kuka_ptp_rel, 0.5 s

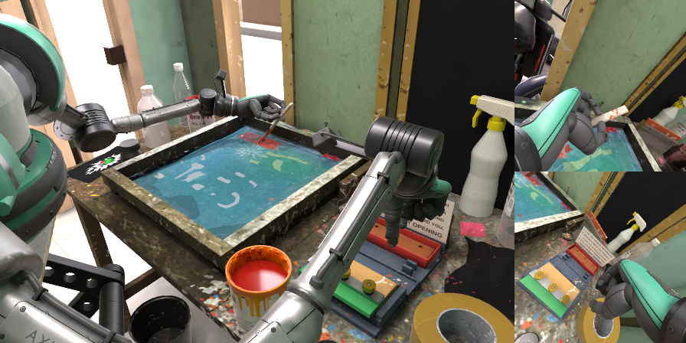R joints 59 38 -38 91 62 -75 -6, 599 -164 196, -1 1 -100, 78 62 0, 18, tips 15 23 124, 15 70 126, 6 43 74, -10 40 66, -22 39 59. L joints 23 42 4 67 109 -36 -1, 635 437 143, 54 -77 -34, -83 -55 -9, 4, tips 18 -33 107, 18 -60 108, 7 -45 62, -10 -43 56, -22 -42 51. Torso joints 224. Base. Camera 277 -567 597, 22 83 -51, 95 -30 -7

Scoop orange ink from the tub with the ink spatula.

L: PTP_REL {A1 -0.71, A2 2.44, A3 6.53, A4 -7.91, A5 6.62, A6 -9.15, A7 -8.00}
L: GRIP(0.0)
